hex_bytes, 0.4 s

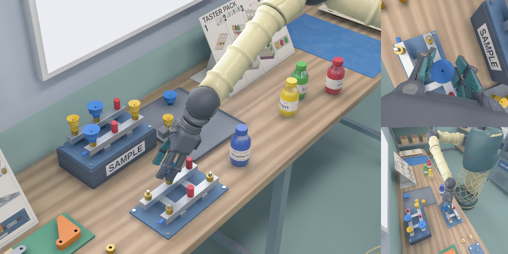R -69 1087 1215, -45 89 -10, -21 0 98, 47. Camera 1996, 0 61 79, 100 0 0

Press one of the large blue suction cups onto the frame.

80380680280B7F88006D6
